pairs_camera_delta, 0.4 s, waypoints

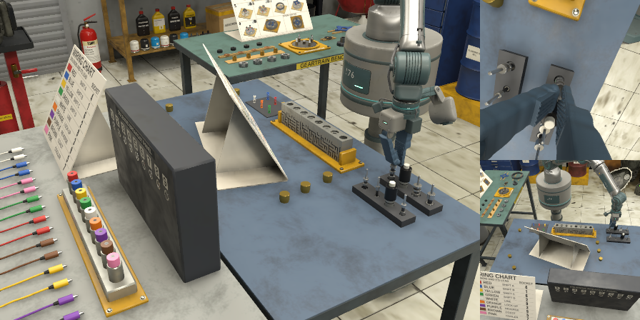R 401 2 1289, 2 86 51, 88 -26 41, 4. Base. Camera 726, -2 -87 -50

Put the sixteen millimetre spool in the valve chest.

position x=-91 y=-116 z=+54 rotation rx=+0.2 ry=+0.1 rz=-0.3 grip=-4
